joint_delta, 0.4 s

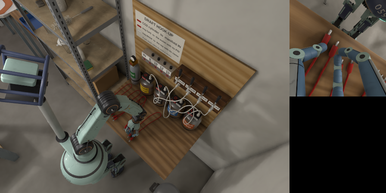R joints 17 26 120 -3 51 -107, 260 -111 54, -45 4 -89, -3 100 6, 20, tips 0 -34 146, 9 5 147, -9 5 147. Torso joints 227. Base. Camera 4 -505 1444, 36 33 -87, 68 -74 0

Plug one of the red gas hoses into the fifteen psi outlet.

R481539499509463518500i500500500m500500500 B500500500
